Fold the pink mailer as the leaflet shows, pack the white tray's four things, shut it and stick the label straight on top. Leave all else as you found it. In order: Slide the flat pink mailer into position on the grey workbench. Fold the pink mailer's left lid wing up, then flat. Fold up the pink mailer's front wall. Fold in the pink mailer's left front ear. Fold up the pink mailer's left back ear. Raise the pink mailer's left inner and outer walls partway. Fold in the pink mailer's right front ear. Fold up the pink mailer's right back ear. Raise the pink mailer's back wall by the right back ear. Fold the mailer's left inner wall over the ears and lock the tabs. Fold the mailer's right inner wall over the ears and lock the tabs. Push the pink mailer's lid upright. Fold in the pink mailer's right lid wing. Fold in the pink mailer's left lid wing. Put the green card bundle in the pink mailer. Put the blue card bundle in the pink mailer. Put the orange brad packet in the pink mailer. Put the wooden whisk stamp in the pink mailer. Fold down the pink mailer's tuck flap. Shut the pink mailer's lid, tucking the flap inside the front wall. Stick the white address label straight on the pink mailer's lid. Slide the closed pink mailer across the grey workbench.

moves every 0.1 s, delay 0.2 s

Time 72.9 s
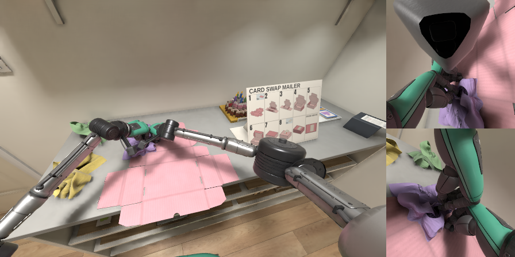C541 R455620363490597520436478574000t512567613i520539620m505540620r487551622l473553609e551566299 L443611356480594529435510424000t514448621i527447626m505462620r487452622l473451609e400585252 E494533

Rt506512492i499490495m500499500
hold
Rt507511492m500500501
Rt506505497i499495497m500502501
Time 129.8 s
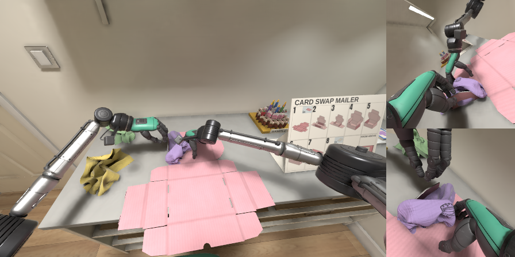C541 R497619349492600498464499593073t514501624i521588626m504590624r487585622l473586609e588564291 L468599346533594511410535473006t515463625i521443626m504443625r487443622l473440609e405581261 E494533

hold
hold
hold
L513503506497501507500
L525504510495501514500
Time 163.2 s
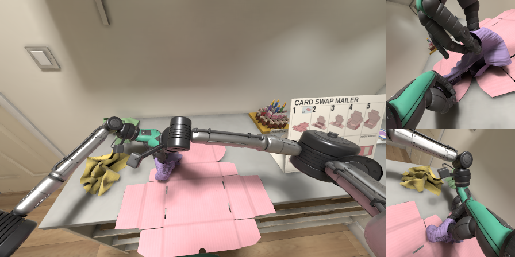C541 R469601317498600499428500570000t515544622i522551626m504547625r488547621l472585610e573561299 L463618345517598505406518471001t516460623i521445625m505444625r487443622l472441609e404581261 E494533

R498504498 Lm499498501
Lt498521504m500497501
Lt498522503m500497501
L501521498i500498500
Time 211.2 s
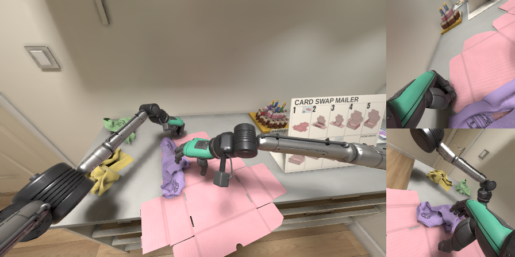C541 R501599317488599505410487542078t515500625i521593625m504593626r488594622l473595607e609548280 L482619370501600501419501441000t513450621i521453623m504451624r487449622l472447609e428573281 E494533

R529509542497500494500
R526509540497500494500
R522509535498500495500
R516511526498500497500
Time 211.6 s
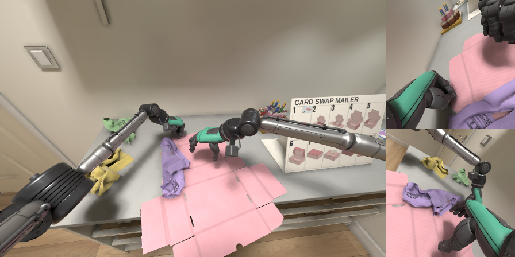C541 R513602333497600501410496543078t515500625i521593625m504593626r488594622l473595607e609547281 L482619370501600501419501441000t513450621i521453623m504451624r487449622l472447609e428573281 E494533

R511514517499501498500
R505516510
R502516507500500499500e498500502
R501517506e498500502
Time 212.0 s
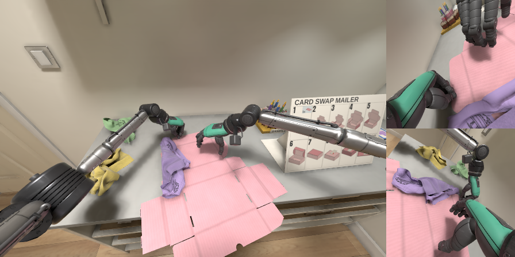C541 R518607340500600500410500543078t515500625i521593625m504593626r488594622l473595607e607548282 L482619370501600501419501441000t513450621i521453623m504451624r487449622l472447609e428573281 E494533

R501516506e498504501
R501517505
R501516505
R501517505
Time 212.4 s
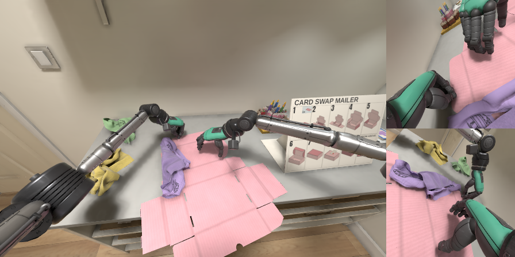C541 R519614342500600500410500543078t515500625i521593625m504593626r488594622l473595607e606549283 L482619370501600501419501441000t513450621i521453623m504451624r487449622l472447609e428573281 E494533

R501517505
R501517505
R501515505
R502515503
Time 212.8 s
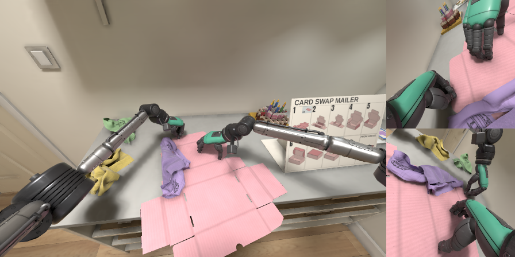C541 R519619343500600500410500543078t515499624i521593625m504592625r488594622l473595607e605552284 L482619370501600501419501441000t513450621i521453623m504451624r487449622l472447609e428573282 E494533

hold
Rt498503500m499503501
Rt498504500
Rt498505500m498504501
Rm498504501 L498511500t506477486i498510494m501504497r500496500l500497501
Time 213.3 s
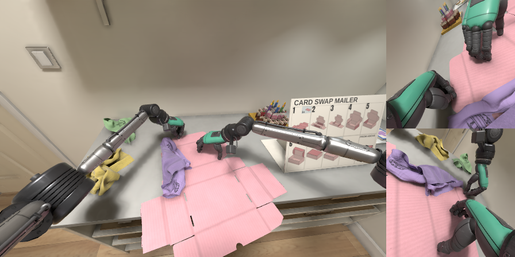C541 R519619344500600500410500543080t516498624i521593625m505591624r488594622l473595607e605552284 L482619371501600502419502441000t513450621i521453624m504451624r487449622l472447609e428573282 E494533

Rt497506501 L498505500t503502498i500493500m500491500r500492500l499489501
Rm498505502 L499500501t503524503i501477503m499481502r500481501l499483501
Rt497506501i501500501 L500495502t504529504i501482502m499481502r501486500l500487500
Rt497507501m498506502 L499487500i501482501m501486501r501491499l501491499
Rt496508501 L495481497r500494499l501494499
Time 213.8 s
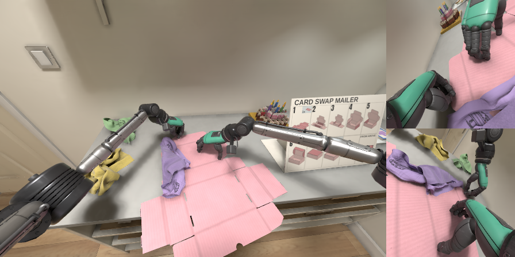C541 R519619343499600500410499543079t516497624i521593625m505591624r488594622l473595607e605552283 L482618369500600500419500441008t514462622i521439625m503437625r487435623l471433610e427573281 E494533

Rm497507502 L492477496
Rt496508500 L492476495
Rt496509500i500500499m497507501 L493476493500500500500e483494497
Rt498507501i500501500m499503501 L495478488500499499500
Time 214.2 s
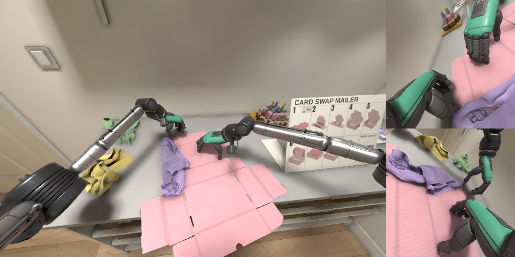C541 R519619343499600501410499543079t516498624i521593626m505592625r488594622l473595607e605552283 L480609367500600501419500441036t515479624i521428625m504428625r487427622l472426609e423571281 E494533

Rt499511501i500497500m499500500 L498486479502497497500
Rm500499500 L504494468503494495500
Rt499510501 L508501459504493495500
Rt499508501i499498500m499501501 L510503456504493494500
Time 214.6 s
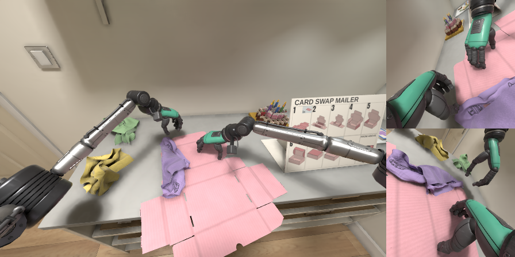C541 R519619343499600500410499543080t517498624i521594626m505591625r488594622l473595607e605552283 L478601360503600504421504439037t515479624i521427625m504428625r487427622l472425609e413574274 E494533

Rt498507501i499499500 L510504458505493494500
Rt498506501 L510504460504493494500
L509503466503494495500
Rt498505500 L507502475502496496500
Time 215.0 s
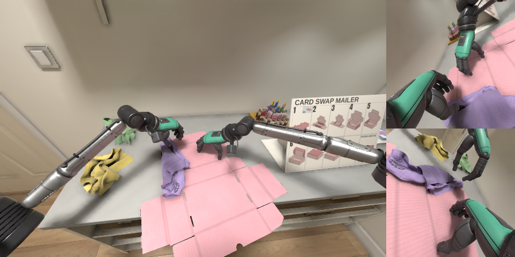C541 R519619343499600500410499543080t517497624i521593625m505591624r488594622l473595607e605552283 L483601341510599512429516431037t515479624i521427625m504428625r487427622l472425609e404582260 E494533

Ri499500500m499502501 L504502487501498498500
hold
L500502502
Rt498504501
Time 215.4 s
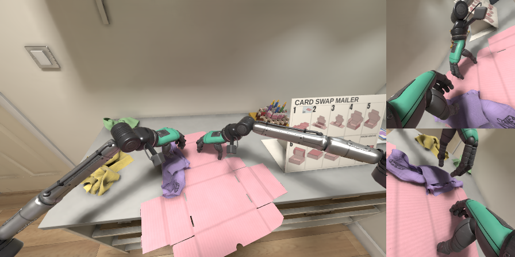C541 R519619343499600500410499543080t517497624i521594625m505591624r488594622l473595607e605552283 L485601332514598516434522428037t515479624i521427625m504428625r487427622l472425609e401584254 E494533

hold
hold
L500502503
L500502505
L500502505
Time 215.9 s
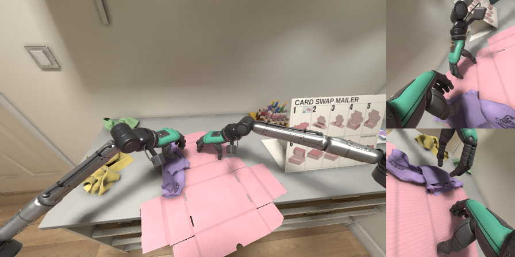C541 R519619343499600500410499543080t517497624i521593625m505591624r488594622l473595607e605552283 L485601332514598516434521428037t515479624i521427625m504428625r487427622l472425609e401584254 E494533

hold
hold
L508505498498505503500t500501500i500499500m500498500r500499500l500498500
L516510494495512505500t500507500i500493500m500493500r500493500l501493500
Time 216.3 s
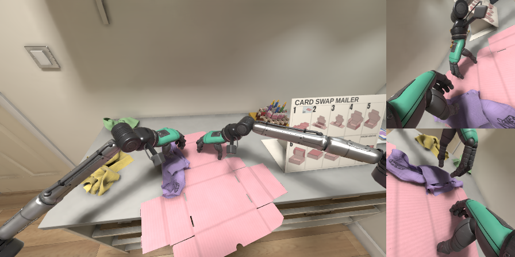C541 R519619343499600500410499543080t517497624i521593625m505591624r488594622l473595607e605552283 L485602333514598516433521428037t515479624i521427625m504428625r487427622l472425609e402584254 E494533

L521512492494515506500t500508500i500493500m500492500r500493500
L521512492494515506500t500506500l500495500
L517513494496511505500m500498500
L510515497497507503500
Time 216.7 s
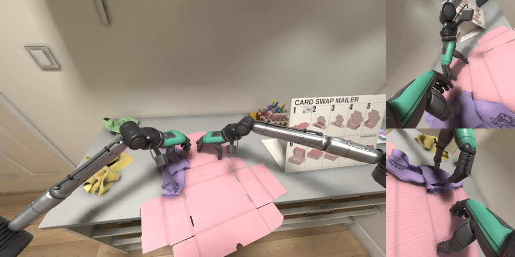C541 R519619343499600500410499543080t517497624i521593625m505591624r488594622l473595607e605552283 L491605329509599508422512439050t515485624i521421625m504421625r487420622l473419609e406583260 E494533

L505516500
L502516502499501500500
L501516502
L501516503
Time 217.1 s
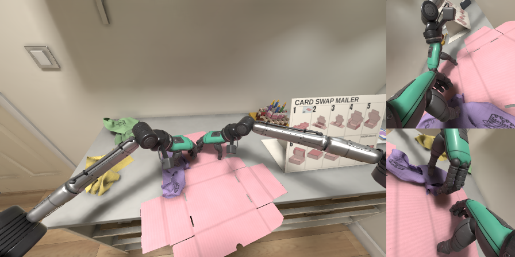C541 R519619343499600500410499543080t517497624i521593625m505591624r488594622l473595607e605552283 L495611327506600504416507446052t515487624i521420625m504420625r487420622l472418609e408584261 E494533

L501517503
L502516502
L501512501
Lt503497500
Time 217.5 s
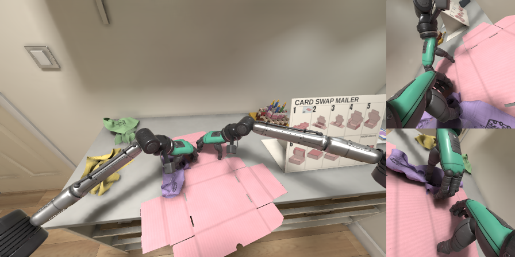C541 R519619343499600500410499543080t517497624i521593625m505591624r488594622l473595607e605552284 L495617328506600504416507446054t513489624i521420625m504420625r487420622l472418609e409586260 E494533

Lt504496501
Lt504495501
Li500502501m500502500r500502500l500502500
L501505502t503494500i500504500m500505500r500505500l500505500
L501503502i500505500m500505500r500505500l500505500
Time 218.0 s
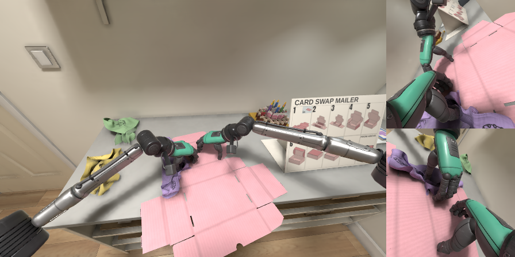C541 R519619343499600500410499543080t516497624i521593625m504591624r488594622l473595607e605552284 L495617328505600504416507446054t513489624i521421625m504420625r487420622l472418609e409586260 E494533

Li500505500m500505500r500505500l500505500
Li500505500m500505500r500505500l500505500
Lt502494500i500505500m500505500r500505500l500505500
Lt502499500i500505500m500505500r500505500l500505500
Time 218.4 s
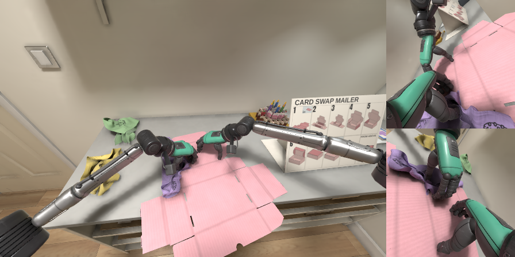C541 R519619343499600500410499543080t516497624i521593625m504591624r488594622l473595607e605552284 L495617328505600504416507446046t513488624i521427625m504427625r487427622l472425609e409586260 E494533

Li500505500m500505500r500505500l500505500
Li500505500m500505500r500505500l500505500
Li500505500m500505500r500505500l500505500
Li500505500m500505500r500505500l500505500
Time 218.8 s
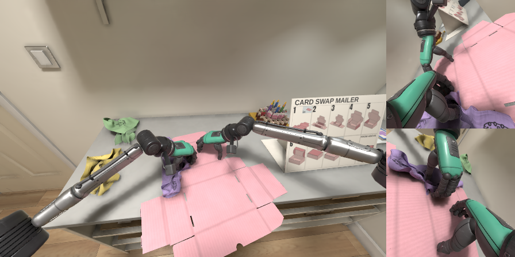C541 R519619343499600500410499543080t516497624i521593625m504591624r488594622l473595607e605552284 L495617328505600504416507446040t513488624i521434625m504433625r487433622l472431609e409586260 E494533

Li500505500m500505500r500505500l501505500
Li500505500m500505500r500505500l501505500
Li500505500m500505500r500505500l500505500
Li500505500m500505500r500505500l500505500
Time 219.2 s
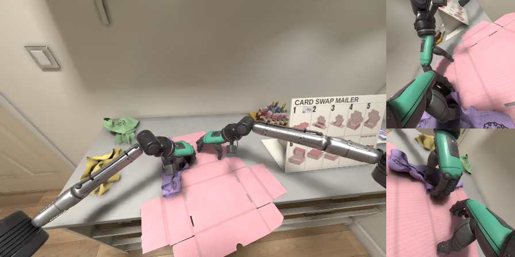C541 R519619343499600500410499543080t516497624i521593625m504591624r488594622l473595607e605552284 L495617328506600504416507446034t513488624i521440625m504440625r487440622l473438609e409586260 E494533

Li500505500m500505500r500505500l500505500
Li500506500m500505500r500505500l500505500
Li500506500m500505500r500506500l500505500
Li500506499m500505500r500506500l500505500
